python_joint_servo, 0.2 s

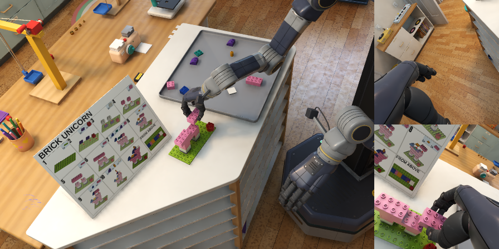R joints 17 36 -33 84 -15 -97 77, 580 -253 111, 15 8 -99, 44 -90 -1, 26, tips 15 26 124, 24 68 125, 6 68 125, -10 43 56, -22 41 51. L joints 46 52 -52 108 35 -98 26, 517 232 235, 0 0 -100, -100 0 0, 96, tips 15 12 123, 21 -106 124, 4 -106 125, -13 -107 122, -28 -104 102. Torso joints 572. Base. Camera 909 553 1139, -22 -59 -78, -86 49 -14
right.servo_j([0.300, 0.622, -0.577, 1.458, -0.266, -1.689, 1.337])
right.gripper.move(0.026)
right.move_thumb(0.015, 0.026, 0.124)
right.move_index(0.024, 0.068, 0.125)
right.move_middle(0.006, 0.068, 0.125)
right.move_ring(-0.010, 0.043, 0.056)
right.move_little(-0.022, 0.041, 0.051)
left.servo_j([0.801, 0.914, -0.906, 1.878, 0.604, -1.715, 0.456])
left.gripper.move(0.096)
left.move_thumb(0.015, 0.012, 0.123)
left.move_index(0.021, -0.106, 0.124)
left.move_middle(0.004, -0.106, 0.125)
left.move_ring(-0.013, -0.107, 0.122)
left.move_little(-0.028, -0.104, 0.102)
torso.move(0.572)
base.move(0.000, 0.000, 0.000)

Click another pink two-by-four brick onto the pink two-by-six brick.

right.servo_j([0.252, 0.663, -0.571, 1.367, -0.257, -1.644, 1.372])
right.gripper.move(0.012)
right.move_thumb(0.017, 0.047, 0.118)
right.move_index(0.023, 0.058, 0.122)
right.move_middle(0.005, 0.059, 0.122)
right.move_ring(-0.011, 0.042, 0.056)
right.move_little(-0.021, 0.041, 0.051)
left.servo_j([0.801, 0.914, -0.905, 1.879, 0.605, -1.717, 0.457])
